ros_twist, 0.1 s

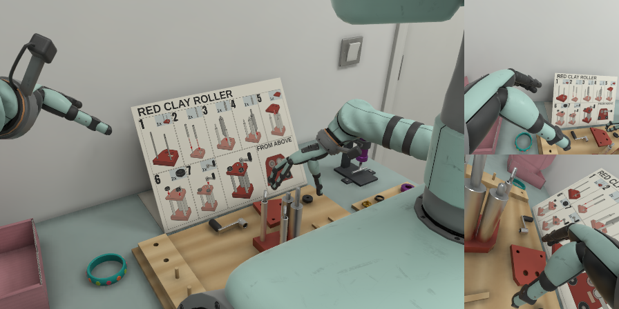R 514 -291 94, -8 19 -98, 62 78 10, 81, tips 13 -13 102, 18 90 104, 3 93 104. L 450 146 394, 14 -81 -57, -99 -17 0, 81, tips 13 10 103, 18 -89 104, 3 -90 105. Base. Camera -91 240 614, 76 -45 -48, -51 -86 0

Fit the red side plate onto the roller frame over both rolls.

right_twist: {linear: {x: 0.050, y: 0.029, z: -0.039}, angular: {x: -0.20, y: -0.13, z: 0.67}}
right_gripper: {position: 0.081}
right_thumb: {thumb_x: 0.000, thumb_y: 0.000, thumb_z: 0.000}
right_index: {index_x: 0.000, index_y: 0.000, index_z: 0.000}
right_middle: {middle_x: 0.000, middle_y: 0.000, middle_z: 0.000}
left_twist: {linear: {x: 0.000, y: 0.000, z: 0.000}, angular: {x: 0.00, y: 0.00, z: 0.00}}
left_gripper: {position: 0.081}
left_thumb: {thumb_x: 0.000, thumb_y: 0.000, thumb_z: 0.000}
left_index: {index_x: 0.000, index_y: 0.000, index_z: 0.000}
left_middle: {middle_x: 0.000, middle_y: 0.000, middle_z: 0.000}
cmd_vel: {linear: {x: 0.000, y: 0.000}, angular: {z: 0.00}}
